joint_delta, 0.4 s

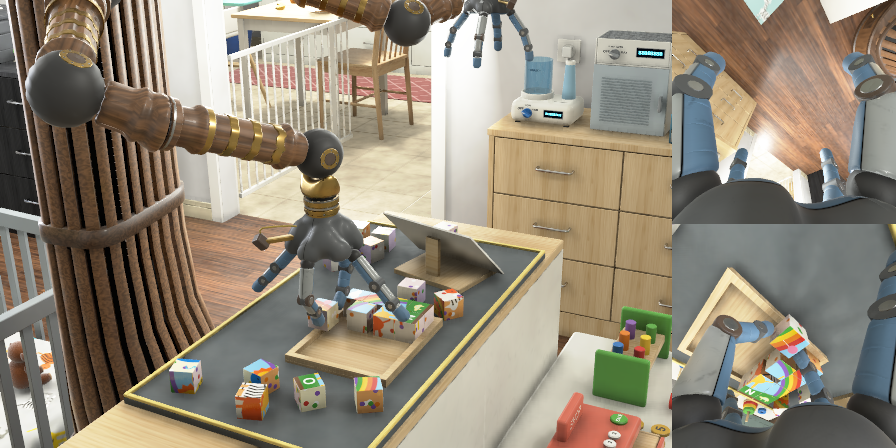R joints 64 80 -117 111 68 -69 -31, 575 -336 62, 2 0 -100, 11 99 0, 47, tips 0 -33 179, 145 0 158, 0 34 179, -144 0 159. L joints 14 65 60 81 -58 -113 9, 575 755 289, 0 0 -100, 0 -100 0, 195, tips 0 110 179, 110 0 179, 0 -110 179, -110 0 179. Torso joints 466. Base. Camera 1180 -1656 801, -38 85 -37, 92 39 -4

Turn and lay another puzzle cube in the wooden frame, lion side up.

R506506502514508491504484t500506500i500500500m500493500r499500499 B500500500
